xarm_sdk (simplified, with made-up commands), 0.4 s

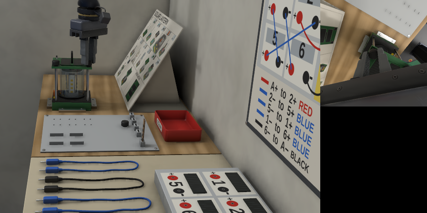R 487 -24 956, 0 0 -100, -70 -71 0, 20. Base. Camera 425 -1414 1283, 19 93 -31, 98 -18 7
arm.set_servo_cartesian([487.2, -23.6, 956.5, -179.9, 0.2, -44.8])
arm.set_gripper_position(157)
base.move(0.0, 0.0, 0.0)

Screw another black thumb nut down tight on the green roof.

arm.set_servo_cartesian([486.8, -24.0, 957.0, -180.1, 0.0, -99.2])
arm.set_gripper_position(113)
base.move(0.1, 0.0, 0.0)
